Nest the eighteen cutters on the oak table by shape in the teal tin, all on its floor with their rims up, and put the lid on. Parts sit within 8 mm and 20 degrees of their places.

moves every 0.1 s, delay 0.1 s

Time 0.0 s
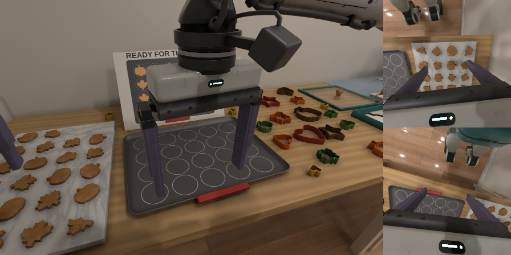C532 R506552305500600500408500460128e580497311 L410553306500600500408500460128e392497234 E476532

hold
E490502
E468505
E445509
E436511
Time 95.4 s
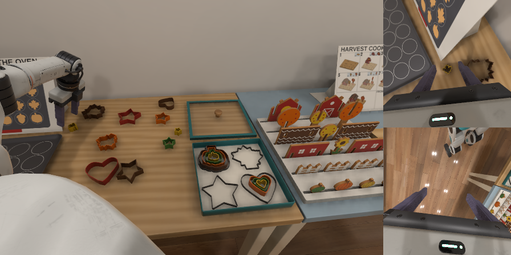C540 R610549214500600500473500596128e609516147 L375615406457590508519500598071e407539327 E540540

hold
hold
hold
hold
L500503499500500500480
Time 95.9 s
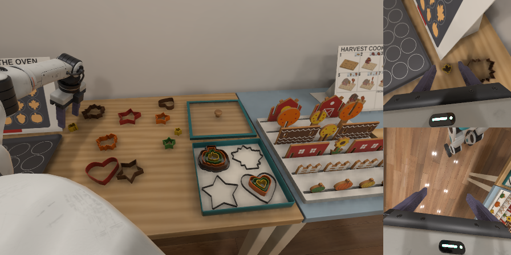C540 R610549214500600500473500596128e609516147 L375616406457590508519500598071e407540327 E540540

L500507498500501500500
L500511498
L499513499
L500512500
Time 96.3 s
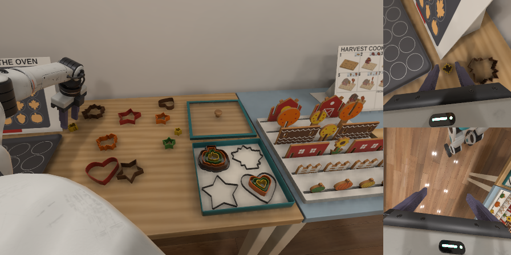C540 R610549214500600500473500596128e609516147 L375620406457590509520500598051e407540327 E540540

L500509500
L501506501
L500504500
hold
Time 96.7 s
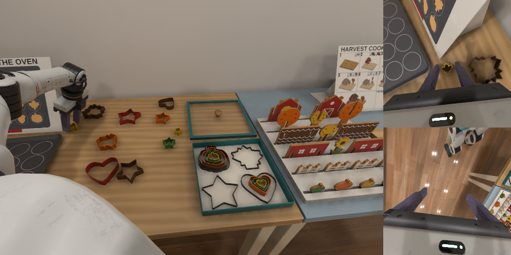C540 R610549214500600500473500596128e609516147 L375623406457590509520500598051e408542328 E540540

hold
hold
L500500500500500499478
hold
hold
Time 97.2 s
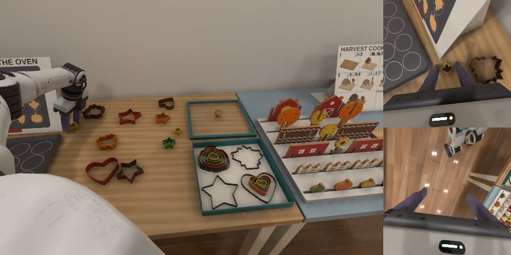C540 R610550214500600500473500596128e609516147 L375624406458590509520500598051e408542328 E540540

hold
hold
hold
L500499500
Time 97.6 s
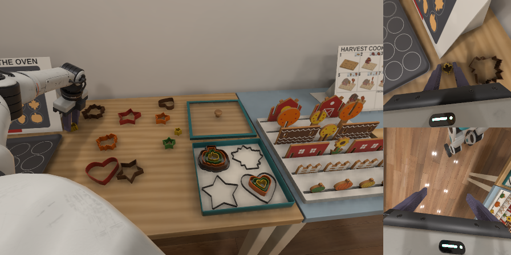C540 R610549214500600500473500596128e609516147 L375624406458590509520500598036e408542328 E540540

L500495500500500500492
L500489500
L501479500
L505470499500501500500
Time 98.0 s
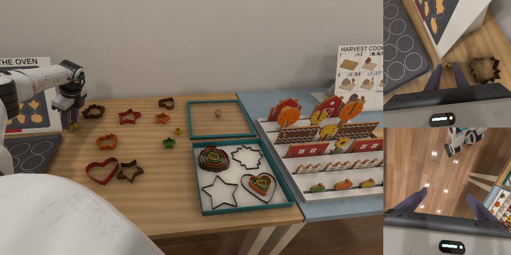C540 R610549214500600500473500596128e609516147 L375620406458590509520500598036e407541327 E540540

L516471496500503500500
L529477494500506500500
L545487490500510501500
L558496487499513500500
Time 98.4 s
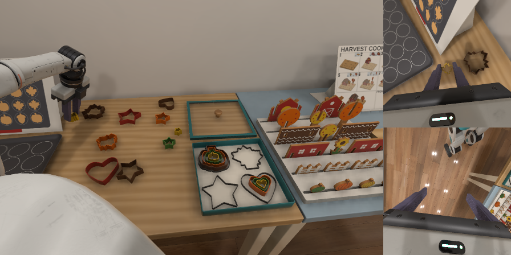C540 R610549214500600500473500596128e609516147 L384609404458590513527499596036e401537323 E540540

L563500486499514500500
L565501486499514499500
L565501486499514499500
L565501486499514499500
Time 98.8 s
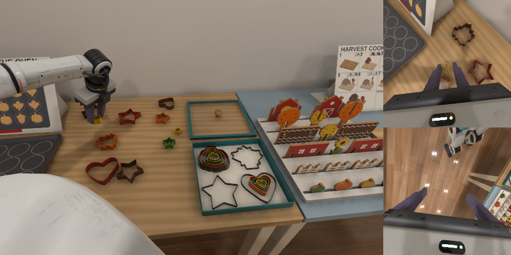C540 R610549214500600500473500596128e609516147 L412608398462590521547499588036e398535320 E540540

L565502486499514500500
L565502485499514500500
L565501486499514499500
L564500486499514499500e523502518
